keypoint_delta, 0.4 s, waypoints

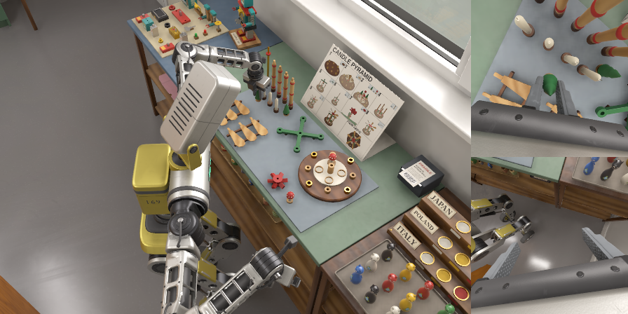R 70 1218 548, 16 94 30, 87 0 -49, 110. L 47 1416 1480, 8 99 12, 79 0 -61, 23. Base. Camera 1508, -3 78 62, 100 4 0

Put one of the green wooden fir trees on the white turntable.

L562480421494501494513501496 B500500500
